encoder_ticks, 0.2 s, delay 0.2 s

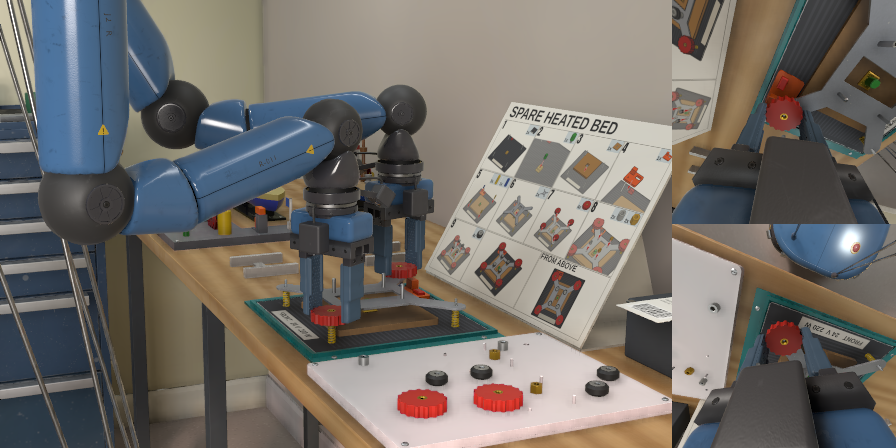R joints -15 -9 114 0 -105 164, 365 -140 40, 0 0 -100, -51 86 0, 49. L joints -21 23 74 0 -97 -53, 542 35 41, 0 0 -100, -96 -27 0, 49. Torso joints 727. Base. Camera -97 -1289 405, 37 91 -20, 93 -38 0
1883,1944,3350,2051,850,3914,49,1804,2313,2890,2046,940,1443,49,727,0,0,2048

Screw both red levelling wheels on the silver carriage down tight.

1884,1946,3348,2052,849,3972,61,1804,2313,2889,2047,941,1436,40,727,0,0,2048
